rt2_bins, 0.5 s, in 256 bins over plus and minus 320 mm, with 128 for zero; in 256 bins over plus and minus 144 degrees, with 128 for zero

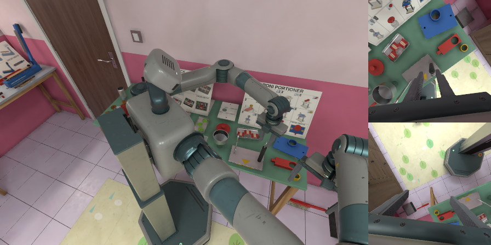R 346 -492 317, 0 0 -100, 0 100 0, 128. L 506 -210 186, 7 0 -100, 8 -100 0, 38. Base. Camera -127 -495 987, 34 60 -73, 83 -56 -7

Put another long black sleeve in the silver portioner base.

0 128 128 128 128 128 128 0 127 187 135 128 128 131 180 128 128 128
